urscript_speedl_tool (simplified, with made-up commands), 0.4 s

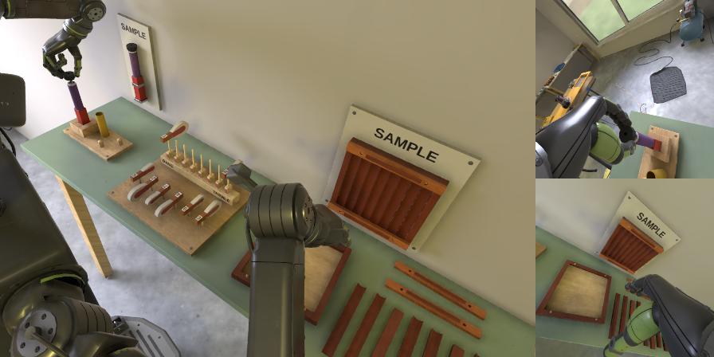R 113 514 352, 1 100 0, 74 0 67, 96, tips 15 -12 123, 21 106 124, 4 106 125, -13 107 122, -28 104 102. L -532 556 951, 0 100 -2, 98 0 19, 24, tips 14 -26 124, 23 -64 125, 7 -66 125, -10 -43 56, -22 -42 51. Base. Camera 772, 6 70 71, 100 -9 0

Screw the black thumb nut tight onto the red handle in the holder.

right: speedl(in_tool([0.000, 0.000, 0.000, 0.00, 0.00, 0.00]), a=5)
right: rq_move(0)
right: set_thumb([0.000, 0.000, 0.000])
right: set_index([0.000, 0.000, 0.000])
right: set_middle([0.000, 0.000, 0.000])
right: set_ring([0.000, 0.000, 0.000])
right: set_little([0.000, 0.000, 0.000])
left: speedl(in_tool([-0.001, 0.001, 0.020, 0.00, 0.00, 0.00]), a=5)
left: rq_move(232)
left: set_thumb([0.003, -0.002, 0.000])
left: set_index([0.000, 0.000, 0.000])
left: set_middle([0.000, 0.000, 0.000])
left: set_ring([0.000, 0.000, 0.000])
left: set_little([0.000, 0.000, 0.000])
set_base([0.000, 0.000, 0.000])
